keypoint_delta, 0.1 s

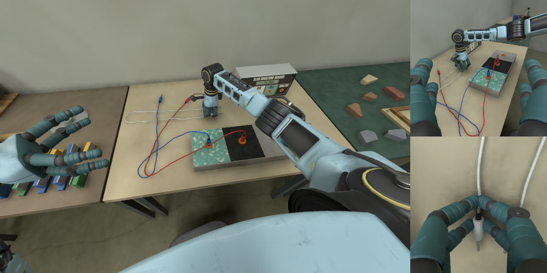R 20 546 529, -4 100 -1, -23 0 97, 0, tips 19 -5 131, 19 5 132, -19 12 130, -19 -13 131. L -241 250 180, 78 16 61, 61 4 -79, 112, tips 19 66 131, 19 -66 131, -19 -66 131, -19 66 131. Base. Camera 562, 0 81 58, 100 0 0

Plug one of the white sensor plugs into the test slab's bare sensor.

R504484502492500496492500496t500533474i500454453m500455460r500546460 L500500500500500500500500500 B500500500
